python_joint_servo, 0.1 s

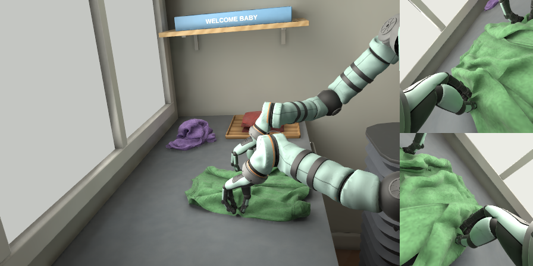R joints 43 20 -42 88 38 -85 68, 544 -52 794, 0 0 -100, 99 17 0, 11, tips 12 25 106, 18 49 106, 3 48 106. L joints 35 35 -34 95 47 -77 54, 540 175 794, 0 0 -100, -98 21 0, 7, tips 13 -28 105, 18 -47 106, 4 -48 106. Torso joints 251. Base. Camera 438 987 1290, 21 -92 -32, -98 -19 -9
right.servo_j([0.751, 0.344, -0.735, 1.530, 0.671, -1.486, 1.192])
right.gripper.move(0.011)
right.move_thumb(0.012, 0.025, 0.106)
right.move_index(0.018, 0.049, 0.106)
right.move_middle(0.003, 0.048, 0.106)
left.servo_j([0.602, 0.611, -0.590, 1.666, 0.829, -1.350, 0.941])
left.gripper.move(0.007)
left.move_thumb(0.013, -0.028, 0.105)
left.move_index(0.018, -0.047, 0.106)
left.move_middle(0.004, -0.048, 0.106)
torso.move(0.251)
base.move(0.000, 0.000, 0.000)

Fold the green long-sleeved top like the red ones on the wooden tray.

right.servo_j([0.750, 0.344, -0.738, 1.523, 0.666, -1.476, 1.189])
right.gripper.move(0.000)
right.move_thumb(0.013, 0.030, 0.105)
right.move_index(0.018, 0.042, 0.106)
right.move_middle(0.003, 0.042, 0.106)
left.servo_j([0.604, 0.609, -0.591, 1.661, 0.829, -1.348, 0.939])
left.gripper.move(0.000)
left.move_thumb(0.013, -0.034, 0.105)
left.move_index(0.018, -0.040, 0.105)
left.move_middle(0.004, -0.042, 0.106)
